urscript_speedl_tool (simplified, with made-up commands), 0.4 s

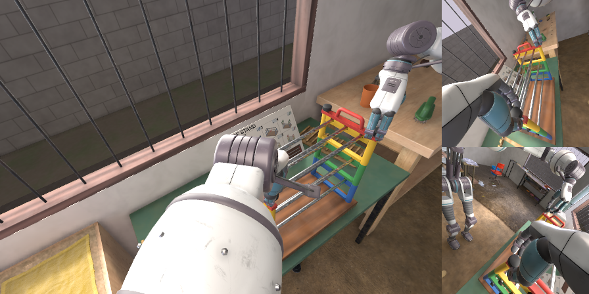R 426 498 560, 6 100 6, -68 9 -73, 38, tips 21 29 153, 34 87 155, 9 88 154. L 65 475 339, -1 100 0, -35 0 -94, 23, tips 21 -36 153, 34 -79 155, 9 -79 154. Base. Camera 918, -9 67 74, 99 13 0

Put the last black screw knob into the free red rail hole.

right: speedl(in_tool([0.000, -0.001, 0.002, 0.00, 0.01, 0.00]), a=5)
right: rq_move(174)
right: set_thumb([0.000, 0.000, 0.000])
right: set_index([0.000, 0.000, 0.000])
right: set_middle([0.000, 0.000, 0.000])
left: speedl(in_tool([0.000, 0.000, 0.000, 0.00, 0.00, 0.00]), a=5)
left: rq_move(237)
left: set_thumb([0.000, 0.000, 0.000])
left: set_index([0.000, 0.000, 0.000])
left: set_middle([0.000, 0.000, 0.000])
set_base([-0.001, -0.001, 0.000])
